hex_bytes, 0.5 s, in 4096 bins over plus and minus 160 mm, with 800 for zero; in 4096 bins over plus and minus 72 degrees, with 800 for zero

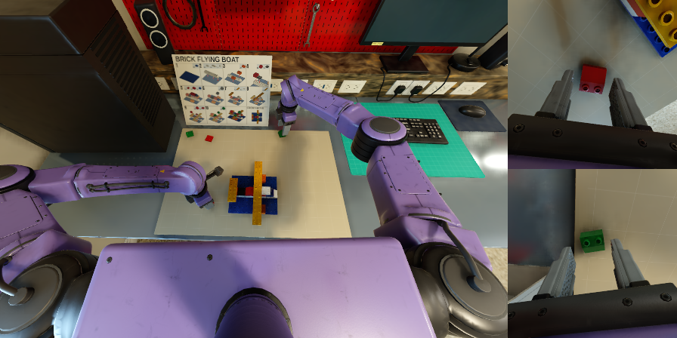R 137 624 530, 0 100 0, 25 0 -97, 48. L -181 639 191, 0 100 0, 54 0 -84, 48. Base. Head -1 63. Camera 683, 0 89 45, 100 0 0

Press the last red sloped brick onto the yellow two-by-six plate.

8008008008008008007DD8017FB8528008008007DD800800800800800
